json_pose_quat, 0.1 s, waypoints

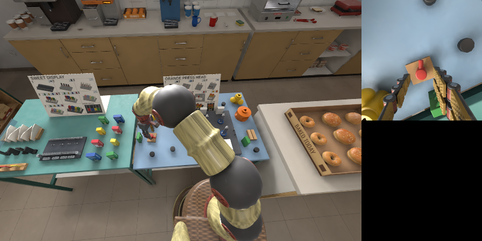R 468 433 82, 0 -1 -100, -95 32 0, 48. Base. Camera 46 203 932, 53 3 -84, 6 -100 0
{"arm": {"position": [0.468, 0.433, 0.082], "rotation": [0.001, 0.584, -0.812, 0.003], "gripper": 0.048}, "base": [0.000, 0.000, 0.000]}

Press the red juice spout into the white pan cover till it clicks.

{"arm": {"position": [0.469, 0.433, 0.082], "rotation": [-0.002, 0.584, -0.812, 0.000]}}
